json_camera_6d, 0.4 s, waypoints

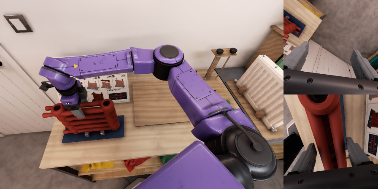R -253 58 562, 0 62 79, -12 -78 61, 67. L -540 87 230, 0 62 78, -84 43 -34, 94. Base. Head -33 52. Camera 695, 0 -62 -78
{"right": {"position": [-0.253, 0.058, 0.562], "rotation": [-0.993, 0.092, -0.070, -0.115, -0.782, 0.612], "gripper": 0.067}, "left": {"position": [-0.540, 0.087, 0.230], "rotation": [0.543, 0.659, -0.520, -0.839, 0.426, -0.337], "gripper": 0.094}, "base": [0.000, 0.000, 0.000], "head": [-0.574, 0.902]}

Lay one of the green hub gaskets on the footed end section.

{"right": {"position": [-0.253, 0.053, 0.555], "rotation": [-0.994, 0.079, -0.072, -0.106, -0.780, 0.617], "gripper": 0.067}, "left": {"position": [-0.540, 0.088, 0.230], "rotation": [0.544, 0.659, -0.520, -0.839, 0.427, -0.337], "gripper": 0.094}, "base": [0.000, 0.000, 0.000], "head": [-0.572, 0.901]}
